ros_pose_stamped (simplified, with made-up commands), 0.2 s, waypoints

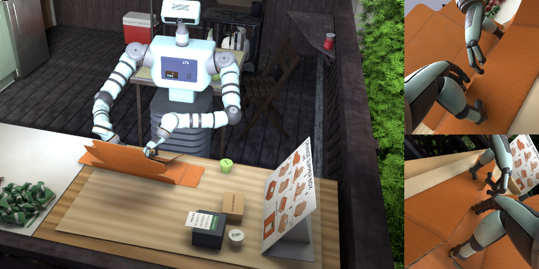R 548 -139 22, 2 2 -100, 5 100 2, 81, tips 13 -7 103, 18 89 104, 3 90 105. L 526 -39 40, 23 -12 -96, -85 45 -26, 26, tips 14 -12 90, 13 -65 91, 5 -37 63. Base. Camera 2054 421 1263, -82 -12 -56, -17 99 4
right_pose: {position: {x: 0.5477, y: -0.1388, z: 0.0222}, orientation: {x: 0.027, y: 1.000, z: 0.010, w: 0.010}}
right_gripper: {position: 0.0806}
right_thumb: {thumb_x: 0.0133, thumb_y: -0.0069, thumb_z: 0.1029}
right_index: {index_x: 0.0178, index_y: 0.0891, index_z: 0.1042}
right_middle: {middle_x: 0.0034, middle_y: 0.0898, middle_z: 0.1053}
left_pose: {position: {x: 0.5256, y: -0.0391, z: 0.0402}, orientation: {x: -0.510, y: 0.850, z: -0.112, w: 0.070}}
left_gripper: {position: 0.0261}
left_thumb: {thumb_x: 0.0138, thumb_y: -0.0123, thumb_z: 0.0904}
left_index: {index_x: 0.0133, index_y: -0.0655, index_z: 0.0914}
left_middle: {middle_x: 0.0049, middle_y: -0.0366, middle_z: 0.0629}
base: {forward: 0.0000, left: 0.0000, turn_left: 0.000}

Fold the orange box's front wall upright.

right_pose: {position: {x: 0.5488, y: -0.1421, z: 0.0096}, orientation: {x: 0.024, y: 1.000, z: -0.006, w: 0.002}}
right_gripper: {position: 0.0694}
right_thumb: {thumb_x: 0.0136, thumb_y: -0.0054, thumb_z: 0.1031}
right_index: {index_x: 0.0178, index_y: 0.0890, index_z: 0.1043}
right_middle: {middle_x: 0.0064, middle_y: 0.0782, middle_z: 0.1073}
left_pose: {position: {x: 0.5322, y: -0.0384, z: 0.0287}, orientation: {x: -0.509, y: 0.850, z: -0.116, w: 0.074}}
left_gripper: {position: 0.0111}
left_thumb: {thumb_x: 0.0100, thumb_y: -0.0165, thumb_z: 0.0923}
left_index: {index_x: 0.0134, index_y: -0.0663, index_z: 0.0913}
left_middle: {middle_x: 0.0049, middle_y: -0.0366, middle_z: 0.0632}
base: {forward: 0.0001, left: 0.0000, turn_left: 0.000}
